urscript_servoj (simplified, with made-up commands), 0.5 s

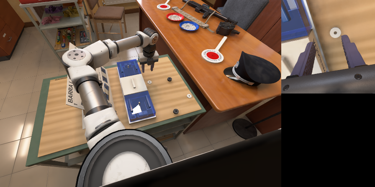R joints -22 94 98 87 86 82 -65, 771 -207 117, 0 1 -100, 0 -100 -1, 46. Torso joints 609. Base. Camera 238 -19 669, 54 -15 -83, -26 -97 0
servoj([-0.3761, 1.6337, 1.7137, 1.5173, 1.5042, 1.4375, -1.1294])
rq_move(148)
set_torso([0.609])
set_base([0.000, 0.000, 0.0000])

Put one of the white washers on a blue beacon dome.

servoj([-0.3512, 1.5528, 1.7946, 1.5474, 1.5823, 1.3534, -1.1964])
set_base([0.000, 0.000, -0.0001])
